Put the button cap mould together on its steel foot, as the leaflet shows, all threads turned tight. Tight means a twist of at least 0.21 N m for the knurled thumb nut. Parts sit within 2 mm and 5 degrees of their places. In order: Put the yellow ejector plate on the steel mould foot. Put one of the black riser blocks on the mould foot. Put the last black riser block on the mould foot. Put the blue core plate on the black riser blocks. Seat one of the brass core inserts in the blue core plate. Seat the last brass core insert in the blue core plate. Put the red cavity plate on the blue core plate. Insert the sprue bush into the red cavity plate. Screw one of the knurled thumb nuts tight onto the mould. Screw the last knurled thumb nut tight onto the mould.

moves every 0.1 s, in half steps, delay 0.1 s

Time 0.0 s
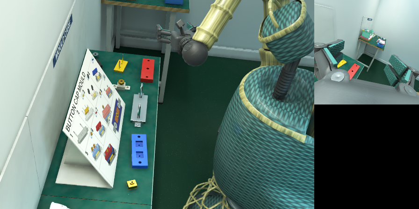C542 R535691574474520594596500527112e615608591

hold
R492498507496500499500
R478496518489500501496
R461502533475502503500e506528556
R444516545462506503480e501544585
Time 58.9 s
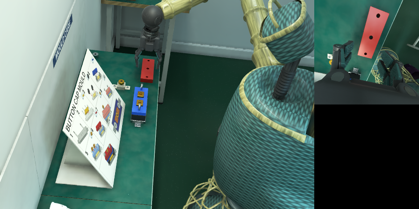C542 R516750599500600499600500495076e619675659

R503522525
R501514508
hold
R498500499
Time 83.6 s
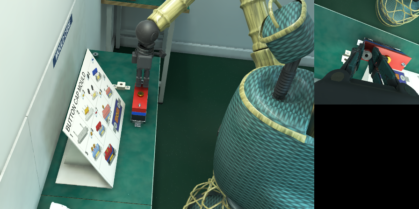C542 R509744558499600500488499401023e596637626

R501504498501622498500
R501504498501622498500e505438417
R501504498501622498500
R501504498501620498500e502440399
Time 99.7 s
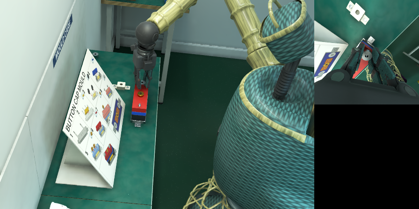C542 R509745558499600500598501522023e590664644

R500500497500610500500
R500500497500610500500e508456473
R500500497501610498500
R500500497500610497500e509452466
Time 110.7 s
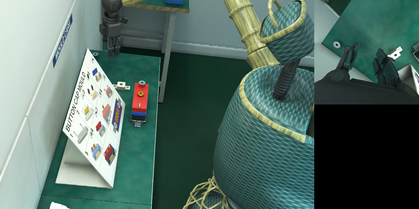C542 R474743607500600499544499410048e587662641

R458516556502410501500e477548515
R457518560500410503500e474548513
R457524560500412503500e474548510
R458530559502428501500e472546506
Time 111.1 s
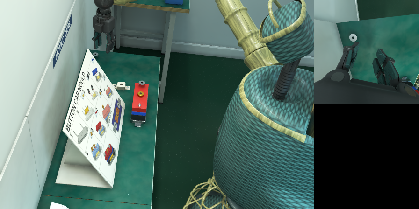C542 R464747621500600499593500464048e582672645

R461534551502448501500
R472534534502472501500
R485530519
R493516505
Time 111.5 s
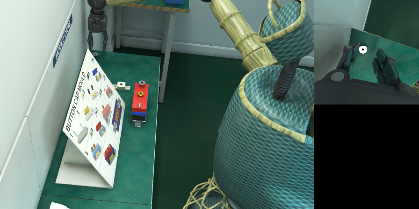C542 R457754631500600499600500495049e576681646

R497504500500500500500
hold
hold
R501500498
hold
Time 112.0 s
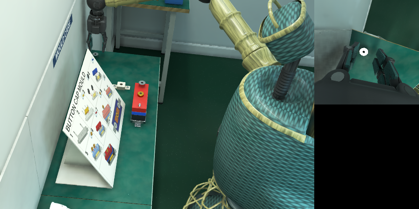C542 R457756632500600500600500496049e575682645

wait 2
R493510492
R488522486502500501500
R490532487
R495532493
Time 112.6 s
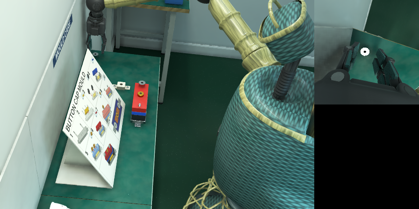C542 R455758630500600500600500496049e574682645

R500526500e496516505
R500518500e501514506
R500510500
hold
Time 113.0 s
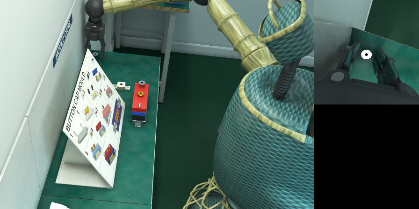C542 R455764630500600500600500496049e572685645

hold
R501500498500500500466
hold
hold
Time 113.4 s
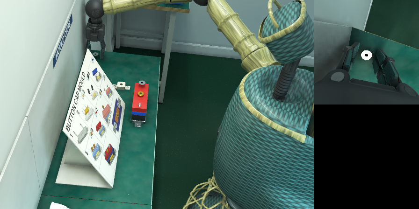C542 R455765630500600500600500496048e572686645

hold
hold
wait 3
R501476496
R504454488500496500500
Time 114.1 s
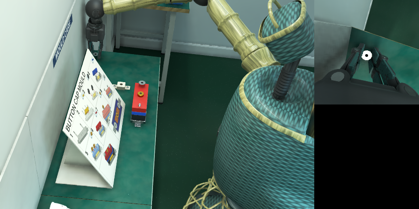C542 R455765630500600500600500496023e573686645

R518442465500482500500
R530444440501466498500e522474502
R540450422501450498500e525478504
R546456411498440499500e525478504
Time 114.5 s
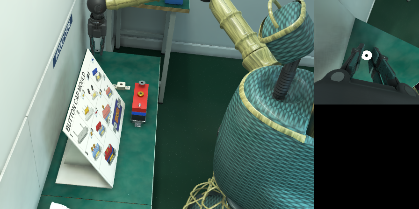C542 R458754623499600501600500509023e576680645

R551464405498434499500e522482505
R550468402498430499500e516486503
R550474402498426499500e510490500
R550478402498426499500e506492499
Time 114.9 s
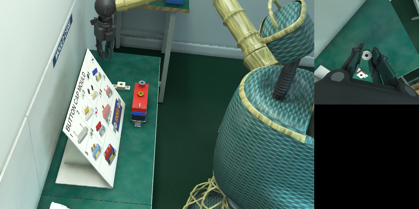C542 R467747606499600501588500548023e581676646

R552480400498424499500e501494498
R552482400500424497500e495496496
R551484398500424497500e491496492
R551486398498424499500e488496490
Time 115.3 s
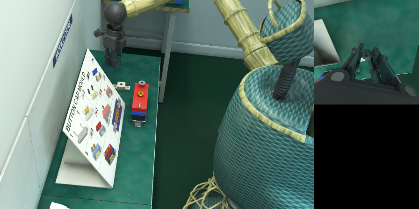C542 R479742582499600501543499590023e581674645

R551486398498426499500e483496489
R552488400498428499500e478496485
R552490400498430499500e474496482
R551492398498434499500e468496477
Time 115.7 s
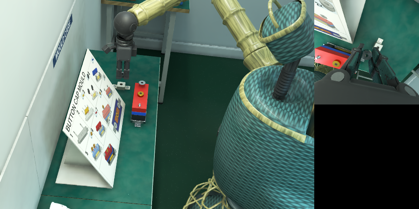C542 R490739561499600501490499599023e578673643

R551494398498438499500e463496473
R550500402500444497500e460496470
R546504411500460497500e461494469
R539506423498474499500e465492470
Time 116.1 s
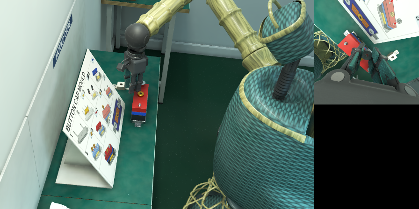C542 R501738539499600501447499585023e571671637

R527510447e475498480
R517514470498496499500e485502490
R507512488
R501504496
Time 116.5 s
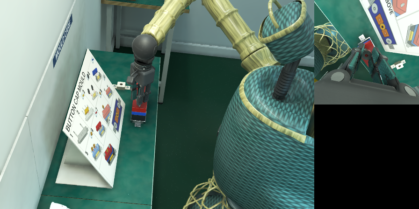C542 R508740527500600501437499578023e565670632

hold
hold
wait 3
R500502500
R498506499499500502500
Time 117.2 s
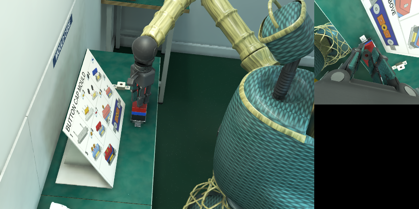C542 R508741527500600500437500578023e565670632

R498510499
R498510499
R501510498
R501512498
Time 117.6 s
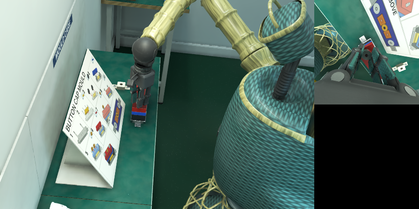C542 R508743527500600500437500578023e564671632

R498512499
R500500500
R498500499
hold
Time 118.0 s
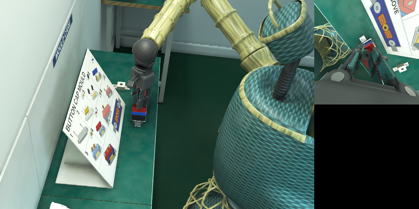C542 R508744527499600500437500578023e564671632

hold
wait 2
R498500499500544500500
R498500499500590500500e511462486
R498500499500610500500
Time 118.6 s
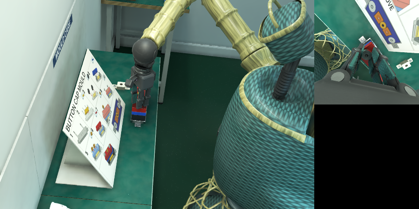C542 R508744527500600500455500589023e565669632

R498500499500610500500e516452480
R498500499500610500500
R498500499500610500500e517448473
R498500499501612498500
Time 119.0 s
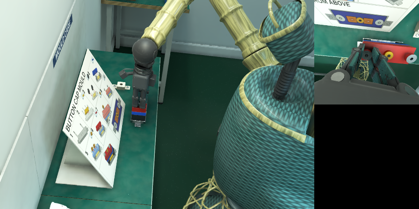C542 R508744527500600499534501594023e568659628

R498500499501614498500e519444467
R498500499503614500500
R498500499503614500500e522440456
R498500499503614500500
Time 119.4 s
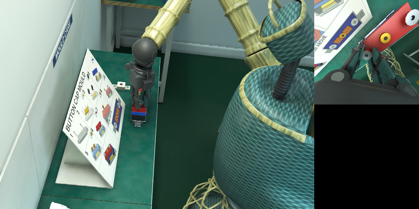C542 R508744527500600500593500537023e573647621

R500500500500616500500e523438449
R500500500502616501500
R500500500503618500500e525434433
R500500500501620498500
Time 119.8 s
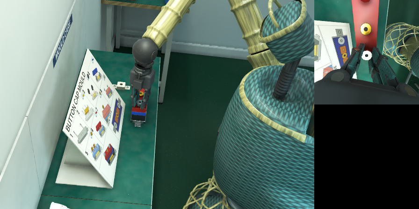C542 R508744527499600499589500454023e578634610

R500500500503620500500
R500500500503620500500e527436409
R500500500503620500500
R500500500503620500500
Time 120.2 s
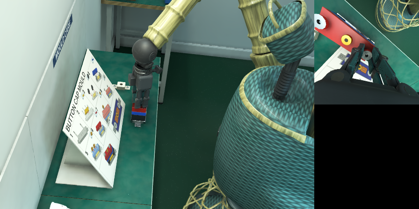C542 R508744527500600499520500402023e584620593

R500500500503620500500e528448389
R500500500503620500500
R499500502503620500500
R499500502503620500500e522468377
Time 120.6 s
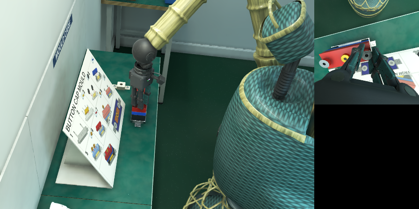C542 R508744527500600499445499416023e589610571

R499500502503620500500
R499498502503620500500
R499498502503620500500e516490372
R499498502503610500500
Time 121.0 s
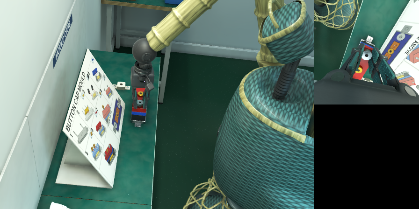C542 R508744527500600499400500490023e594604545

R499498502503566500500
hold
R499498502503502500500
hold
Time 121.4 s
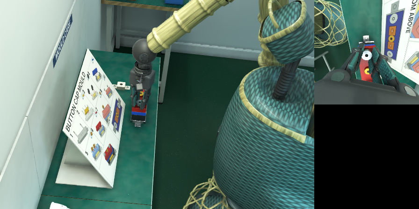C542 R508744527500600500409500541023e595604529

hold
R500500500500500500500
hold
hold
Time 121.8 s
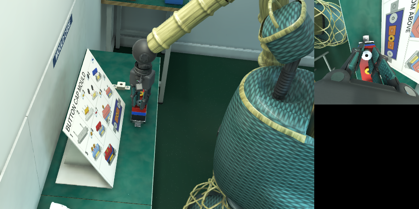C542 R508744527500600500409500542023e595604529

hold
R500500500500500500500
hold
hold
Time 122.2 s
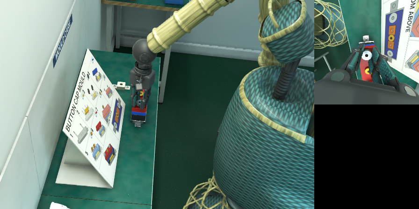C542 R508744527500600500410500543023e595604528

hold
R500500500500444500513
R499500502500394500500
R499500502498376499500e484504628
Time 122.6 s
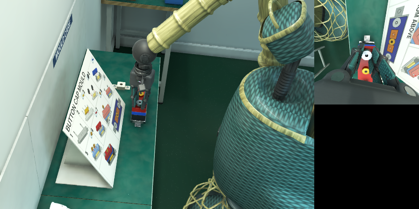C542 R508744527500600500404500529024e595604532

R500498500500378500500
R500498497500378500500e481520626
R501500498500380500500
R500502500498380499500
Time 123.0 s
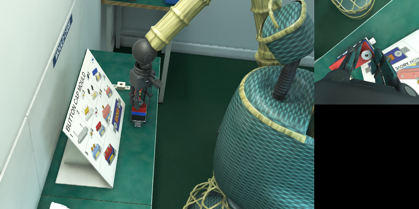C542 R508744527500600500425500433036e591606558

R501500498498380499500e473544620
R500500497500380500500
R499502502500380500500e471556610
R500500500498378499500
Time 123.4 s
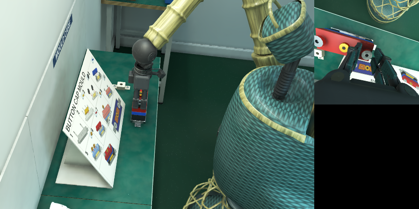C542 R508744527500600501505501400036e586615583

R500500500498380499500
R501500498500380500500e471566584
R500500497500380500500
R498502499498382499500
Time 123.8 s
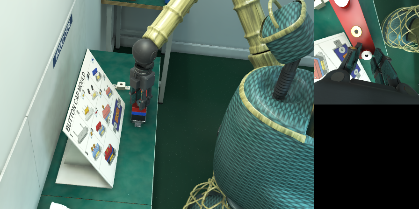C542 R508744527499600501582501442036e580628604

R500502500498384499500e473566563
R501500498499384502500
R501500498499386502500e476564550
R501500498500388500500
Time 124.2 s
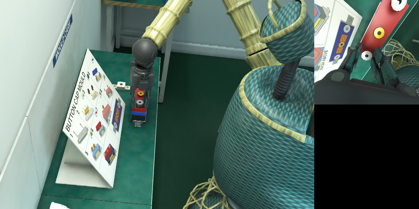C542 R508744527499600500597501525036e574642617

R498502499500388500500e477560535
R498502499500390500500
R500500500500390500500e479556529
R501498498500404500500
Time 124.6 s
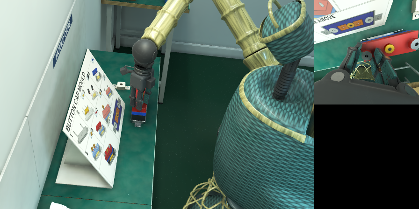C542 R507744527499600500548500588036e570655625

R501500498500430500500
R501502498500466500483
R500500500500506500500e498504499
R500500500500544500500e505486491
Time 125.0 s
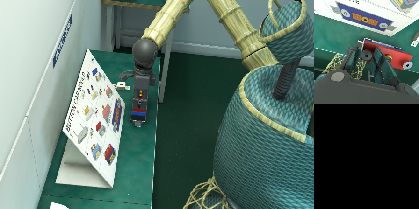C542 R508744527499600500508500600031e567661629

R498500499500580500500
R498500499501602498500e516450474
R498500499500612500494
R498500499500612500500e522444466
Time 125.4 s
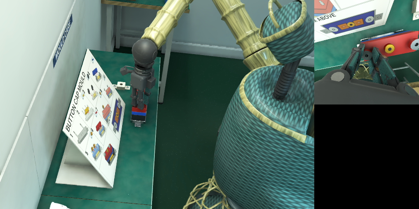C542 R508744527500600500563500578023e569655625

R500500500502614501500
R498500499503616500500e522438456
R498500499501616498500
R498500499500616500500e523436446
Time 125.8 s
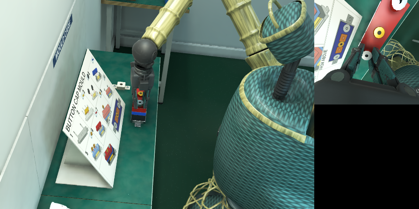C542 R508744527500600500600500504023e574643617

R500500500502618501500
R500498500503618500500e528432430
R500498500503594500500
R500498500500562500500
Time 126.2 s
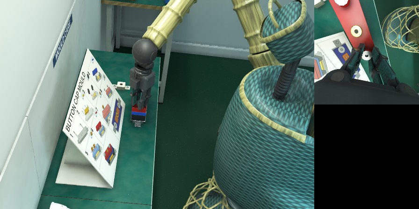C542 R508744527500600500569500428023e579629605

R499498502500544500500
R499498502502540501500e508478471
R500498500503540500500
R499498502500542500500
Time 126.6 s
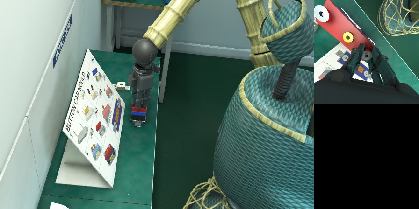C542 R508745527500600500540500409023e582623597

R500498500500566500500
R500498500503598500500e525452415
R500498500503616500500
R500498500503622500500
